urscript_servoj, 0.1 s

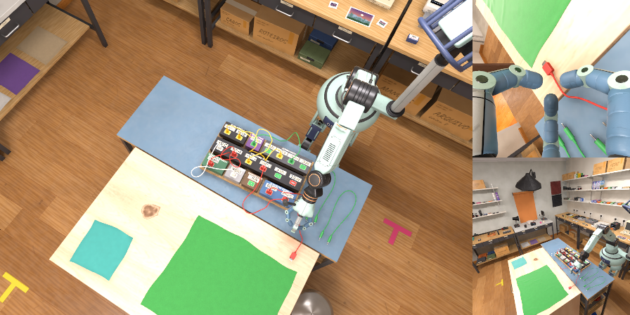R joints -4 31 95 115 0 66, 691 51 114, 72 6 -70, -70 -3 -72, 24, tips 0 -20 133, 17 10 133, -17 10 132. Torso joints 255. Base. Camera 1089 -24 1626, -34 -18 -92, -51 86 2
servoj([-0.0683, 0.5380, 1.6498, 2.0056, 0.0020, 1.1442])
rq_move(213)
set_thumb([0.000, -0.020, 0.133])
set_index([0.017, 0.010, 0.133])
set_middle([-0.017, 0.010, 0.132])
set_torso([0.255])
set_base([0.000, 0.000, 0.0000])

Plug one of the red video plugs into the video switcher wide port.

servoj([-0.0982, 0.5694, 1.5969, 2.3912, -0.0644, 0.7848])
rq_move(212)
set_index([0.017, 0.010, 0.132])
set_middle([-0.018, 0.010, 0.133])
set_base([0.000, 0.000, 0.0001])
